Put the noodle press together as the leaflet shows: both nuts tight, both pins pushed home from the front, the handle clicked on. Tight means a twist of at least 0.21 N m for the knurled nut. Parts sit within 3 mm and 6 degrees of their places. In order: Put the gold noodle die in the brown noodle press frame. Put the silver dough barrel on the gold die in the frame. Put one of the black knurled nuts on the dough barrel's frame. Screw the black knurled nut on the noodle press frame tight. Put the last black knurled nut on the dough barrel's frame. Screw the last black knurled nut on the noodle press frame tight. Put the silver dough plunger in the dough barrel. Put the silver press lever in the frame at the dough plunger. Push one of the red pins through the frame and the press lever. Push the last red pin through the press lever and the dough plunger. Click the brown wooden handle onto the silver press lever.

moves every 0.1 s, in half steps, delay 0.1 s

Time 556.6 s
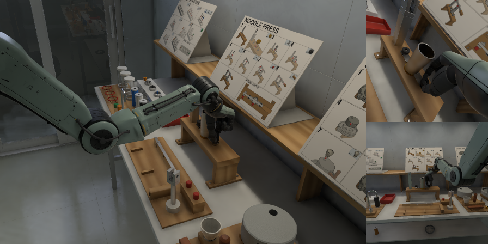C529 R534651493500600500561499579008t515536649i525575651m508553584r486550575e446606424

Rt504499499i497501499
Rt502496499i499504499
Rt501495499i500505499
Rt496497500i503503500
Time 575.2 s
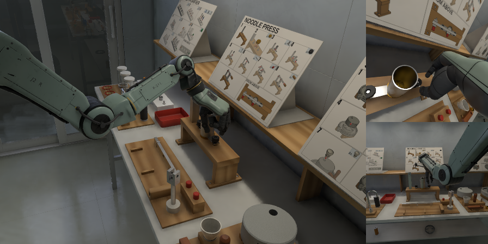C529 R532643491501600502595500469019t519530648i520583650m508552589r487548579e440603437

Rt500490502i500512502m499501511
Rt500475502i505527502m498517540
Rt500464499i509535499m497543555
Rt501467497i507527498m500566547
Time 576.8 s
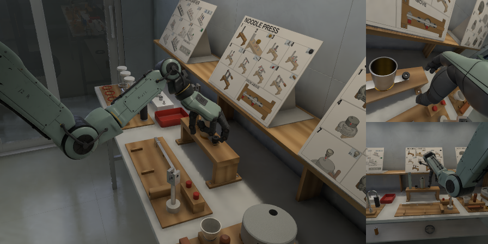C529 R524639478507599512592498462083t519506649i531607650m508608650r487548579e430614425

R463496444509510496500t500511500i500490500m500489500
R461496445509508496500t500509500i500489500m500489500
R461498445511508495500t501500500i500499500m500499500
R463500444511510495500t501509499i500495499m500495499r500500498
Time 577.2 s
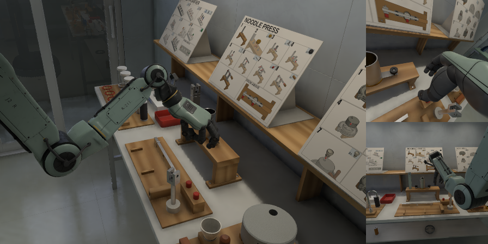C529 R516638466512598518589498455056t519519649i531594650m508595650r487548579e420620415

R463500444509510496500t500499500i500497500m500498500r500500501
R463502444509510496500t500503500i500495500m500495500r500500501
R463504444510510494500t500503500m500498500r500500501
R461504445510510494500t501516497i499493498m500493498r500500497
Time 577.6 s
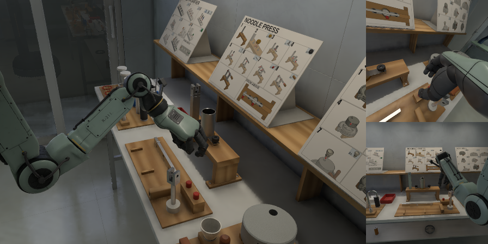C529 R508638453517595526586498449049t520522649i531590650m508591650r487548580e408624405

R462504446509510496500t499500500i500499500m500499500r500501500
R464508446509510496500t499497500i500501500r500500501
R464512446511510495500r500500502
R470518454508508494500
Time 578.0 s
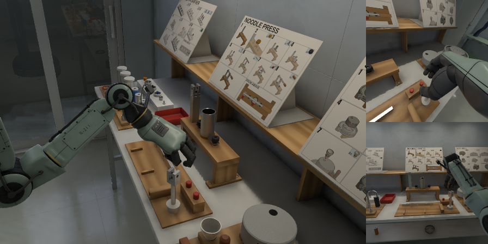C529 R500639441524592532582499442041t519527648i530587650m508588649r487549579e395626394

R477522466507506495500
R488516481504504498500
R498506494502502499500
hold
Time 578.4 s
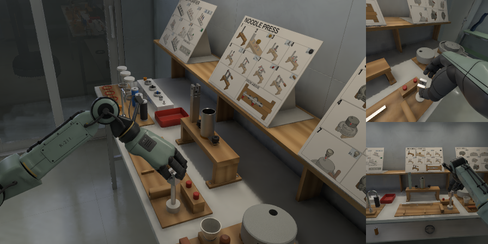C529 R495643434528589536579500438045t519524648i531588650m508589650r487548580e384626388

hold
R502516504
R505534507t500501500i500499500m500498500
R506540508t500504500i500495500m500495500
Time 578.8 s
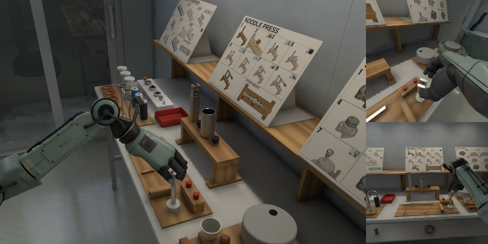C529 R495644434528589536579500438045t519524648i531589650m508589650r487548580e384626387

R506536508500502500500
R504522505t500504500i500495500m500495500
R501506502500500500500t500503500i500495500m500495500
Ri500495500m500495500
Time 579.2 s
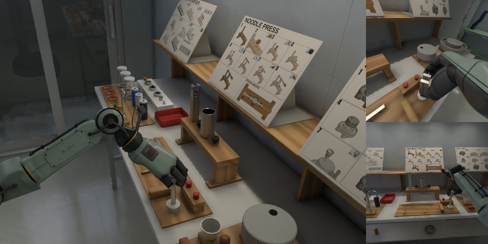C529 R496652436528589535578500437037t519528648i531584650m508584650r487548580e384626387

Rt500503500i500495500m500495500
Ri500495500m500495500
Rt500499500i500495500m500499500
Rt501505499i500498499m500498499r500500499
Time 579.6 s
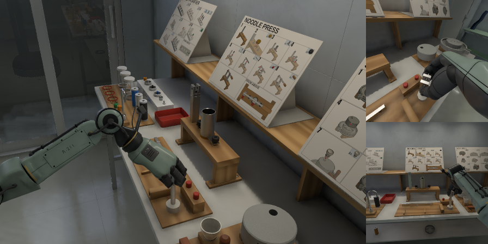C529 R496652436528589535578500438030t519530648i531578650m508579650r487548580e384626387

R500500500t502517496i499494498m499493497r500500497
Rt503529492i498489496m499488495r500500496
Rt503529491i498487496m499487495
R501494502t503529491i498485495m499485494r500500496
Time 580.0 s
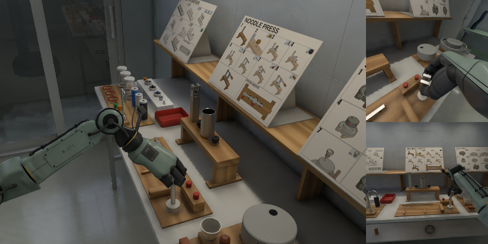C529 R496652436528589535578500438027t520532648i531578650m508578650r487548577e384626387

R504474505500496500500
R507452512500492500500r500500497
R516434532500482500500r500501497
R525428555500472500500
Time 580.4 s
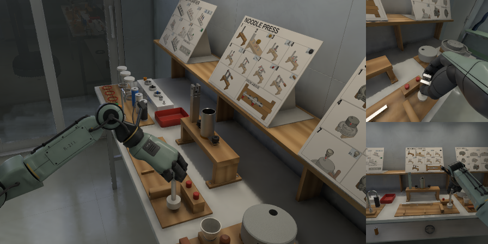C529 R497646437527589536580500440026t520532648i530577650m507577649r487548573e386626388

R532430565500468500500t502529491r500501497
R535432568500468500500
R534432570500468500500r500501497
R535434572501468502500
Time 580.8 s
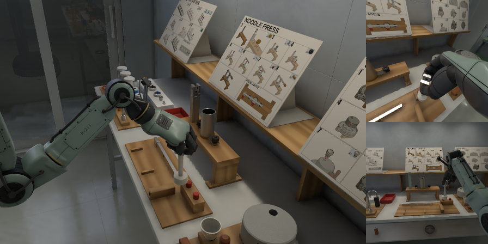C529 R503631451518589541591500459026t519532648i530577650m507577649r487550570e400626397

R535436574503468501500
R535436574502468499500r499502499
R535438574502468499500
R536440576502468499500
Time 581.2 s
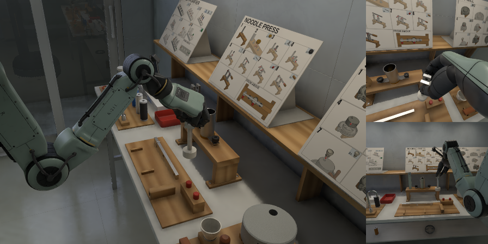C529 R510617467507589544599500483026t519532648i530577650m507577650r487551568e418622408

R537442578502468499500
R537442578500470500500
R538444580500470500500
R537448582502468499500
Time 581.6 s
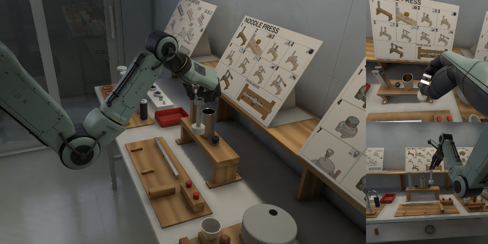C529 R518604485496590544600500507026t519532648i530577650m507577650r486552567e436613420

R539456581502470499500
R536466576503472501500
R528488562503478501500
R520506542502484499500
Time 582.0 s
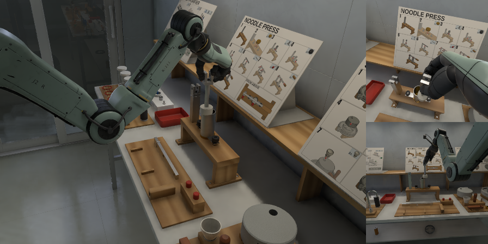C529 R526595502485589542595501531026t519532648i530577650m507577650r486552567e451600429

R509510520
R503504503504498498500
R499502498
hold
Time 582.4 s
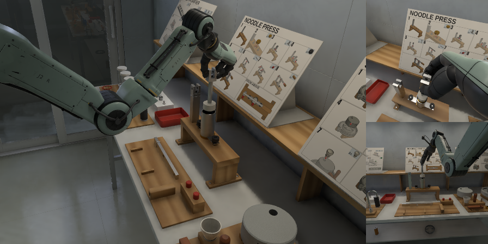C529 R528595508482589542592501539026t519532648i530577649m507577650r486552567e454597431

R500502500
R501506502498500501500
R501508502
R501506502498500501500
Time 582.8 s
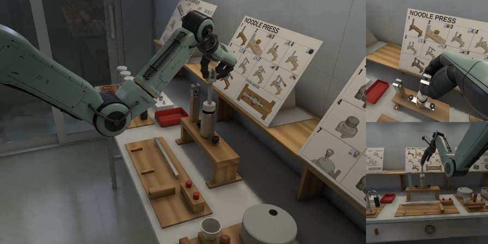C529 R528596508482589542592501539026t519532648i530577649m507577650r486552567e453597431

R500506500
R500504500
R499506498
R499508498
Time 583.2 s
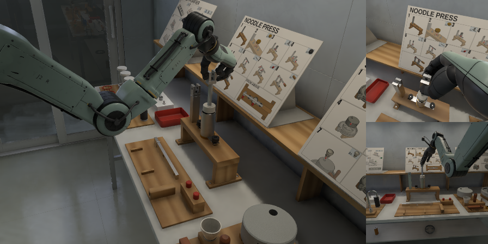C529 R529598508482589541592501539026t519532648i530577649m507577649r486552567e453597431

R500508500
R500504500
hold
hold
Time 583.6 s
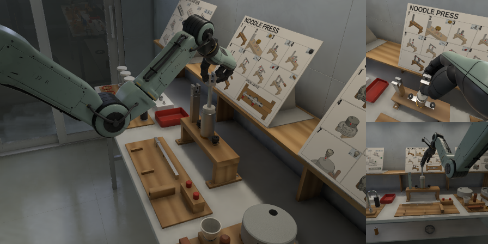C529 R529600508482589541592501539026t519532648i530577649m507577650r486552567e453598431

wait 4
R500502500t501529491m500486495
R500522500
R499544498
R499562498500498500500
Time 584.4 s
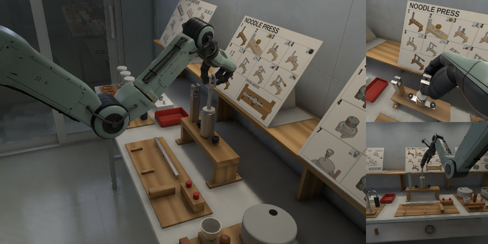C529 R529603508482589541592501539026t518532648i530577650m508578650r486552567e452599431

R500568500
R500568500
R499560498
R499544498
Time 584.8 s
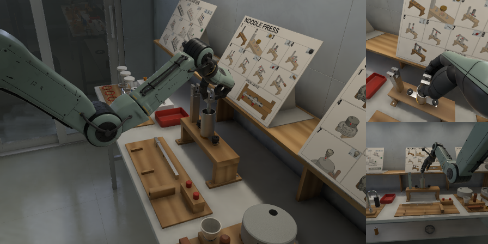C529 R529618508481589540592502540026t518532648i530577649m508578650r486552567e448603428

R501526497
R499512498t504529491i498486496m499485494
R500502500
hold
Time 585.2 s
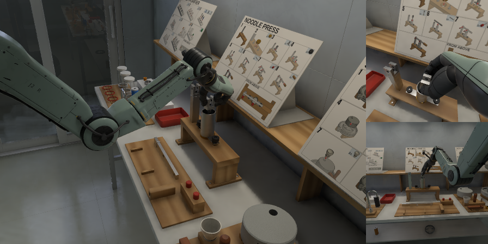C529 R529623508481589541592501540026t518532648i530577650m508578650r486552567e446605426

hold
R500502500t501515496i499492498m500492497
Rt499500500i500499500m500499500
Rt500499500i500501500m500501500
hold
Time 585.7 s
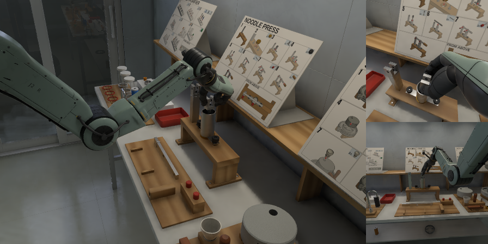C529 R529623508481589541592501539027t518531648i530578650m508578650r486552567e446605426

Rt500500499i500501500m500501500
Ri500501500m500501500
Rt500496500i500505500m500505500r500500501
Rt500493500i500509499m500510499r500498505
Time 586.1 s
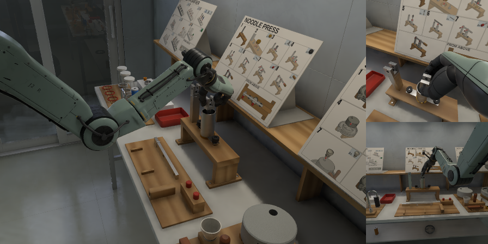C529 R529623508481589541592501539031t518530648i530579650m508580650r486552567e446605426

Rt501494501i500507500m500507500r500499506
Rt501498501m500503500r500499506
Rr501499506
Rr501498505
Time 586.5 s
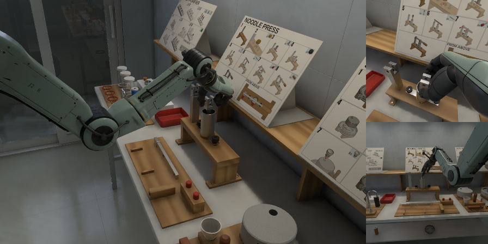C529 R529623508481589541592501539045t519524649i530587650m508588650r486551573e446605426

Rr501498505
Rr500499503
hold
hold
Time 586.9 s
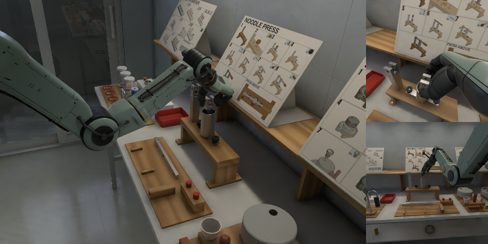C529 R529623508481589541592501539043t519525649i530587650m508587650r487549579e446605426

R500472496
R494448490t500503500i500498500m500498500
R466446475t500506500i500495500m500494500
R433462465497500499500t500506500
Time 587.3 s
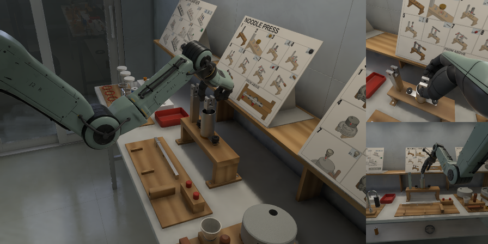C529 R527616507482589541592501539041t519526649i530586650m508586650r487549580e447604427

R414490465t500505500i500495500m500500499
R403522469496500502500t501503499i500499500m500490497
R400556475494498502500t501507498i500498499m500474494r500500498
R401582481493498505500t501507498i500498499m499459495r500500496
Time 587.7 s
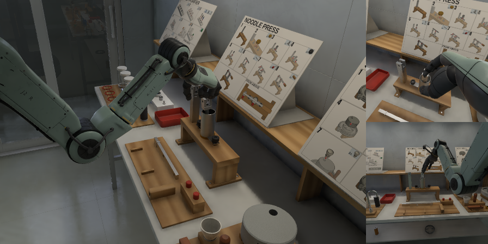C529 R513614499487590541593497537053t520532649i530582650m510626652r487549580e436612422

R407608489t500506498
R415626499491496515500t500504499i500498500m496431504r500500497
R427630507491496515500t500503499r500501497
R432628509490496513500t500503500i500498500m497408520
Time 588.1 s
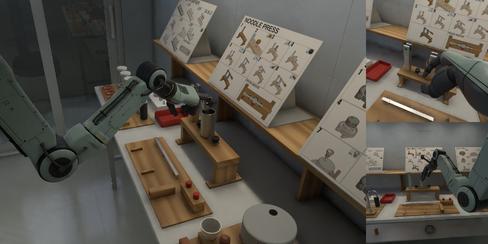C529 R500632498491591541593494535068t520539646i530579649m510674624r487549575e419621413

R435628510t500504499i500498499r500501498
R447630503489498511500m492409520
R446646501t500501499m491407525r500500499
R452658505489502520500t500495502i500503501m488402537
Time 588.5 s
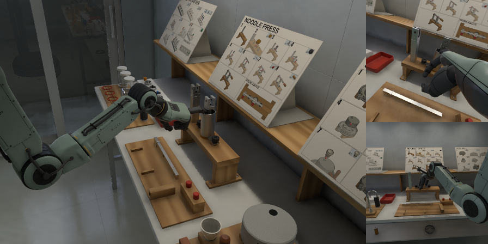C529 R495649501495592539592489537067t520543646i530577648m522683605r487550573e411623409

R457654507t500492502i500504501m485395551r500500501
R504508509498500501500m486401553
Rt500492501i500505500m485402556r500499503
Rt499487501i501510500m492411544r500499504
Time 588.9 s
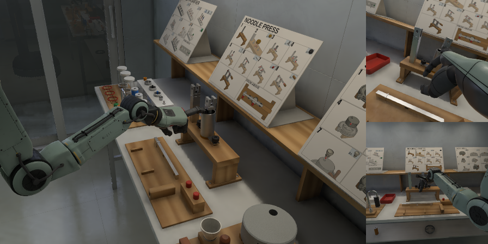C529 R498649503510590543590474535072t520536647i530580649m515674618r487550574e405625405

R477536497t499484501i501512501m493428528r500499505
Rt499487501i500510501m493427526r500499504
R478544499m492417523
R478544499m492408521r500500501
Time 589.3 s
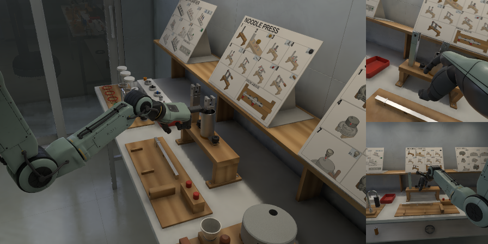C529 R498648503507590543590476535091t519520649i531593650m515667624r487548579e408624407

R480542498m492402518
R480542498m493403517
R481542497m494403515
R481542495m495404514
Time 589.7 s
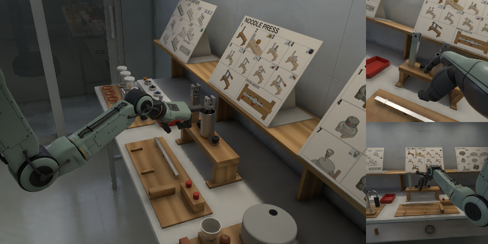C529 R499647504507590543590476536090t519519649i530594650m510663626r487548580e408624408

R481540495m496404513
R481540495m497405512
R481538495
hold
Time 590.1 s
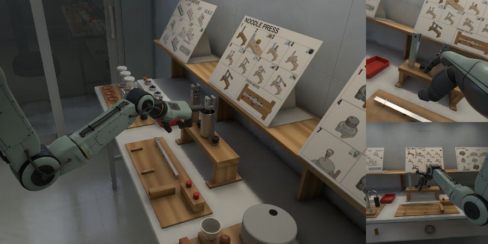C529 R499647504507590542590477536088t519519649i530594650m509658628r487548580e409624408

R479540496
Rm497409510
hold
hold
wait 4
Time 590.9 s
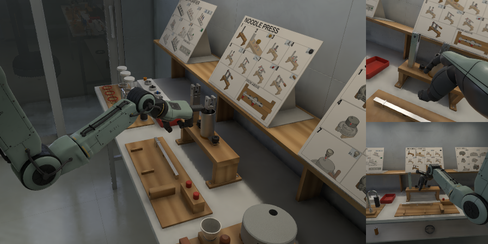C529 R500646504506591542590477536087t519518649i530594650m509656629r487548580e410624408

hold
hold
hold
hold
hold
hold
hold
hold
Rm498410510
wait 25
R479540496498502512500t500487500i500512500m498418513
R480540498500504506500t500484500i500516500m498421514
R482540499502504504500t500482500i500517500m498425515
R482538499502504504500t501486499i500513499m497429515
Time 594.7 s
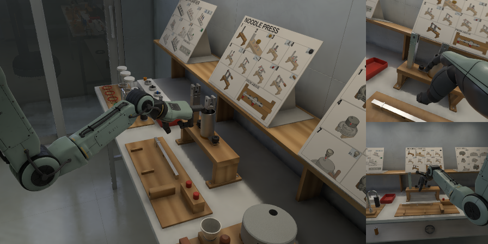C529 R501647504510590543590474534104t519506649i530606650m511653631r487548580e409624408

R480538500502506504500t501488500i500511500m497435516
R480538500502506504500i500508500m497437515
R482540499503504501500t500496500m497439514
R482540499503504501500
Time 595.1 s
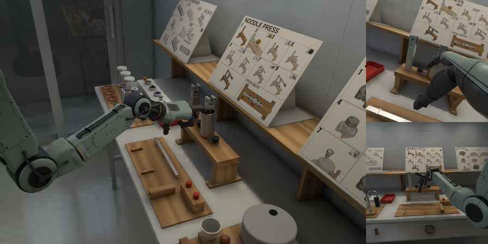C529 R502646505517587546589467530115t520492649i531620650m511647638r487548580e407624407

R480540500503506501500
R482540499503506501500m496443510
R482540499503506501500
R482540499502506499500m496448508
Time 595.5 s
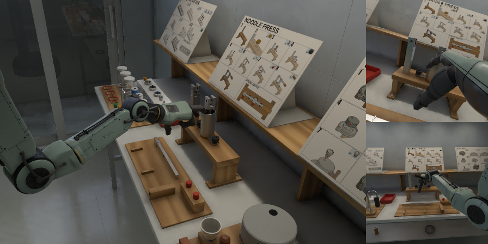C529 R504646506524584549588460527115t519492649i531621650m510641642r487548580e406625406

R481540497502506499500m497448507
R481540497504506500500m497449506
R483538496504508498500m497450505
R481538497504508498500
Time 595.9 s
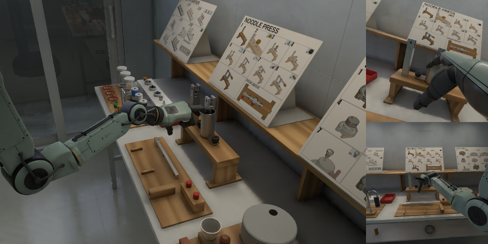C529 R505646507530581551586454523115t519492649i531621650m509636645r487548580e405625405

R481538495
Rm498453503
hold
hold
R480530493
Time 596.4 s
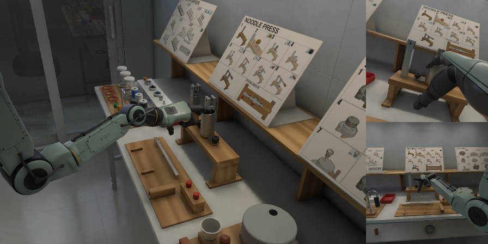C529 R506646507533579551584451522115t519492649i531621650m508633646r487548580e405625405

R482524493m499454502
R482518494
R482514494
R482510494m499458500
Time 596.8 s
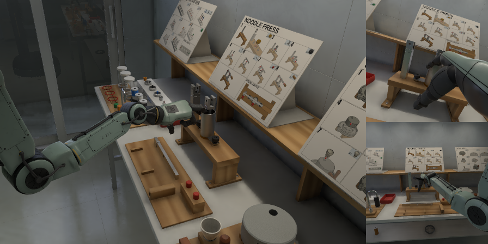C529 R506645508532580551585452521113t519492649i531621650m507628648r487548580e405625406

R482506494
R480500493m500461499
R477494492
R475488491m502463498
